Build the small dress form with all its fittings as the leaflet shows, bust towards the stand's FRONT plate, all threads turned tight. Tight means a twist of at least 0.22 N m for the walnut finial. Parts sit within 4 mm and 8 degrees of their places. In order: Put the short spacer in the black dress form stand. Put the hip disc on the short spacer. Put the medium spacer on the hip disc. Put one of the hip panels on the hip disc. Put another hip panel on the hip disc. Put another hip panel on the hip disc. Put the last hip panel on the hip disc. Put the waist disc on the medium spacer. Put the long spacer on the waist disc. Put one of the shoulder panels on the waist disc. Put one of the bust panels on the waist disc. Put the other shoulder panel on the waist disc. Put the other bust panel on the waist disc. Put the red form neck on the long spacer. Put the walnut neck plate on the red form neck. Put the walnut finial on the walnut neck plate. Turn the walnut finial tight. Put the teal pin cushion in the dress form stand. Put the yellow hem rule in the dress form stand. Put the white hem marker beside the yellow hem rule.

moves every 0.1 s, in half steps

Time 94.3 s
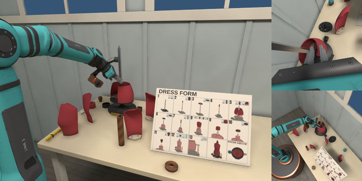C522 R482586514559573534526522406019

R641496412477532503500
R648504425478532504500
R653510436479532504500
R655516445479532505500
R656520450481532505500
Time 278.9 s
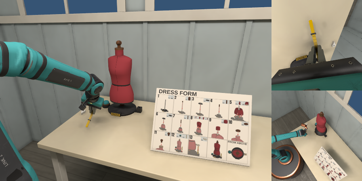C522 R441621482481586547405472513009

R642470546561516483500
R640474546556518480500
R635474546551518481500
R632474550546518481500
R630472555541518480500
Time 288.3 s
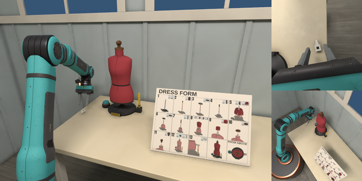C522 R411630522493582443401500513046

R498498498
hold
R499508496
R497524493500498500500
R498540491
R496548489
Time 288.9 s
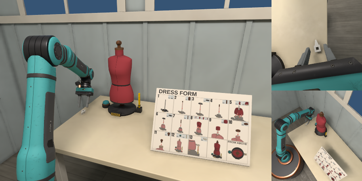C522 R411634522494582443401500512046

R498546487500498500500
R498536487
R498524491
hold
hold
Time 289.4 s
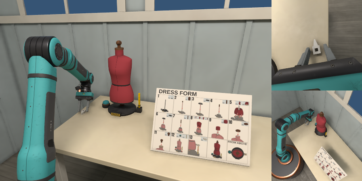C522 R410641520494582443401500511046

hold
R500498498500500500467
hold
hold
hold
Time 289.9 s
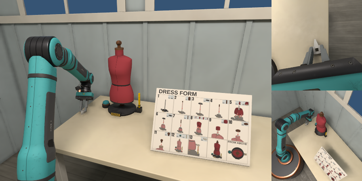C522 R411641520494582443401500511023

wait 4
R500482498
R502470490502504500500
R509462469502514498500
R518464440505526497500
R531464410505540495500
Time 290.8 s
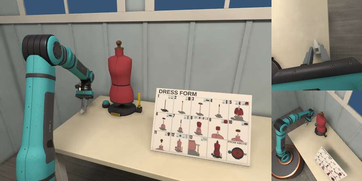C522 R412636516491582444401501517023

R540460387507552495500
R550456375507560495500
R555454370508562494500
R561454373508564496500
R567454378508564497500
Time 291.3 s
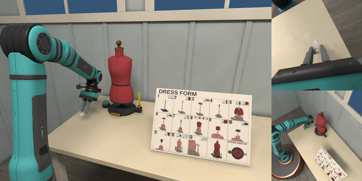C522 R422628491473586456417502556023

R578452391506564501500
R589450406505564503500
R604448429502564505500
R615448455502564508500
R627448492500562510500
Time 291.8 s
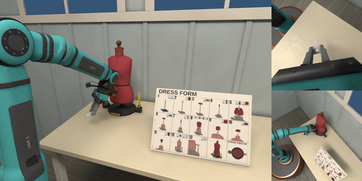C522 R441618473454586477452497588023

R634452524500558511500
R634456554497554510500
R631460574497550508500
R625462587497548505500
R623464596498546504500
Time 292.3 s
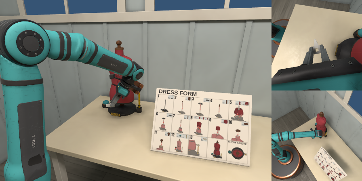C522 R468609483443582497490497599023

R620466600497544503500
R619468602497544501500
R614470598496542499500
R604472593498540500500
R590476581498534498500
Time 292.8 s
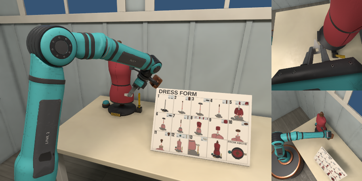C522 R493603503444582513522500598023

R573482566500528500500
R548494544500520498500
R526506526
R508512510
hold
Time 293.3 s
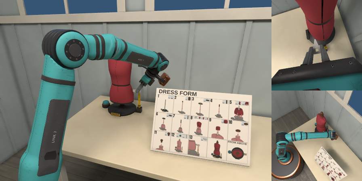C522 R503602512446582520535500594023

hold
R498500498
hold
hold
hold
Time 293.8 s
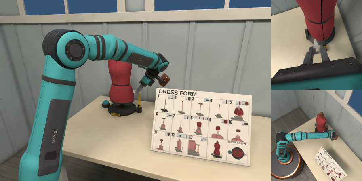C522 R503603513446582520535500594023

hold
R503498512
R505500524
R506504536498500500500
R506506538
R503508530
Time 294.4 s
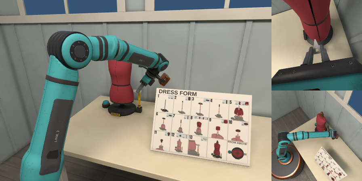C522 R504604518446582520535501594023

R503508520
R500504510
hold
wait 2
R500498498
R500502498
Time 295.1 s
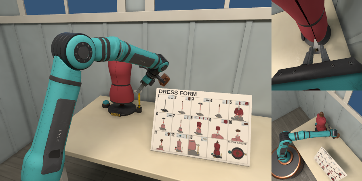C522 R505605521446582520535501594023

R500504498
R498508498
R498508498
R498508498
R498506498
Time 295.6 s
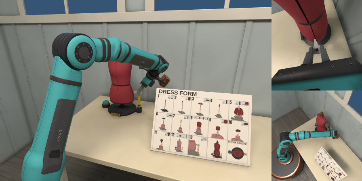C522 R505607521446582520535501594023

R498504498
hold
hold
hold
R498512498
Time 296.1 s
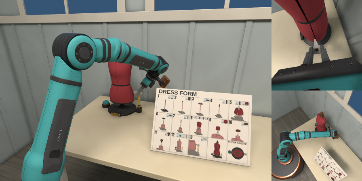C522 R505608521446582520535501594023

R498532498
R500558498
R500574498
R500574498
R498566496
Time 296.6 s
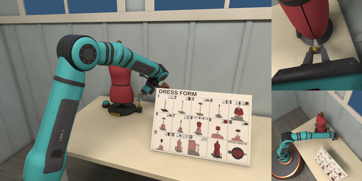C522 R505621521446582520535501594023

R498550496500502500500
R498534498
R498518498
hold
hold
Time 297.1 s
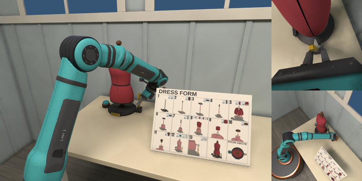C522 R505628520446582520536501593023

hold
R500496498502500500515
hold
hold
hold
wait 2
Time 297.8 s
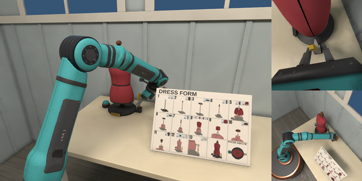C522 R505628520446582521536500593038

R510480495
R522462491500500500532
R539436482
R551420477
R557412475
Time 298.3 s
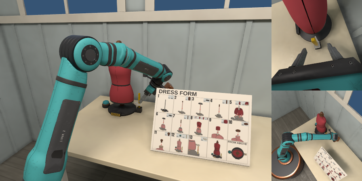C522 R512618518446582521536500593070

R557414477
R549426479
R541438482
R529456486
R519470489
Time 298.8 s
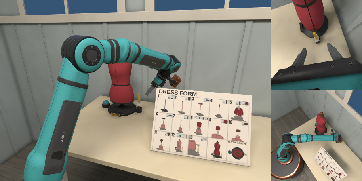C522 R521604514446582521536500593070

R512482493
R504488496
R502492498
hold
hold
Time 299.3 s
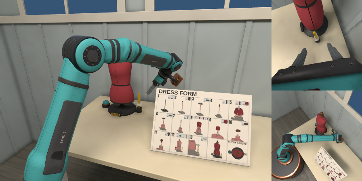C522 R522603514446582520536500593070

hold
hold
hold
hold
hold
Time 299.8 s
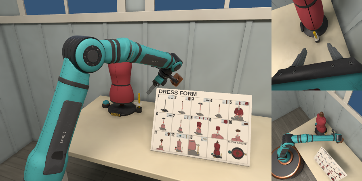C522 R522603514446582520536500593070

hold
hold
hold
hold
hold
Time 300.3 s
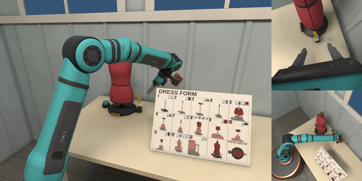C522 R522603514446582520536500593070

done
